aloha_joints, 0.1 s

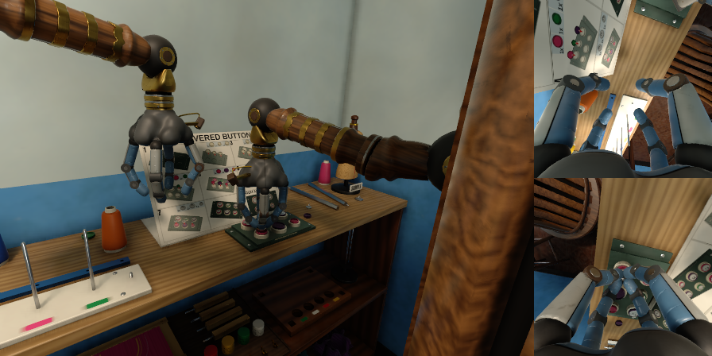R joints -53 3 29 99 -2 -102 45, 516 -39 59, 0 -1 -100, 93 -36 0, 8, tips 0 -12 178, 15 -1 179, 0 15 179, -15 0 179. L joints 55 65 -112 112 -122 81 -44, 552 198 171, 0 0 -100, -32 -95 0, 70, tips 0 45 179, 45 0 179, 0 -45 179, -45 0 179. Torso joints 616. Base. Camera -100 281 392, 84 -45 -29, -46 -89 4
[0.957, 1.138, -1.953, 1.951, -2.121, 1.410, -0.774, 0.36, 0.000, 0.045, 0.179, 0.045, 0.000, 0.179, 0.000, -0.045, 0.179, -0.045, 0.000, 0.179, -0.917, 0.059, 0.502, 1.725, -0.036, -1.777, 0.780, 0.04, 0.000, -0.012, 0.178, 0.015, -0.001, 0.179, 0.000, 0.015, 0.179, -0.015, 0.000, 0.179, 0.616, 0.000, 0.000, 0.000]

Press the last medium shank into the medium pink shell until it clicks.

[0.959, 1.138, -1.953, 1.951, -2.121, 1.409, -0.776, 0.36, 0.000, 0.044, 0.179, 0.045, 0.000, 0.179, 0.000, -0.045, 0.179, -0.045, 0.000, 0.179, -0.916, 0.055, 0.502, 1.720, -0.031, -1.766, 0.780, 0.00, 0.000, -0.010, 0.177, 0.009, 0.000, 0.175, 0.000, 0.009, 0.176, -0.009, 0.000, 0.175, 0.616, 0.000, 0.000, 0.000]
